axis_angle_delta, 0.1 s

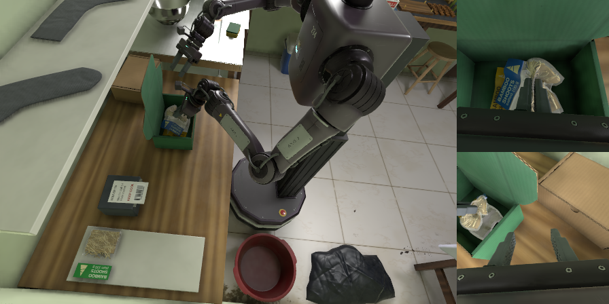R 562 -210 138, 53 46 -71, 64 -77 -1, 55. L 547 -18 71, 62 -6 -78, -11 -99 0, 4. Base. Camera 395 626 824, -8 -53 -85, -100 -1 10

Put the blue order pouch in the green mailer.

right position: 0.0 0.0 0.0; rotation: -0.99 -0.03 0.15 0.1
left position: 0.0 -0.8 -2.5; rotation: 0.07 0.96 0.26 7.8; gripper: 3.5
base: 0.0 0.0 0.0
